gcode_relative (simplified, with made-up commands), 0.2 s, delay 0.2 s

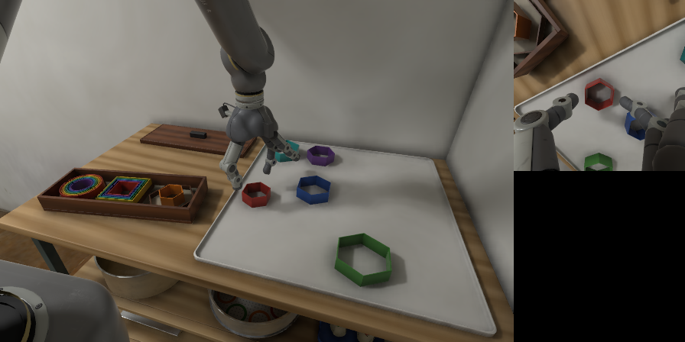R 585 -117 77, 1 -1 -100, 83 -56 2, 73, tips 0 -49 176, 30 124 157, 0 47 178, -30 122 159. Base. Camera 15 -272 458, 82 21 -53, 24 -97 -2

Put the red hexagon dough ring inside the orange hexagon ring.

G91 G1 X-0.4 Y0.0 Z-1.0 A0.0 B0.0 C0.0 S73.5
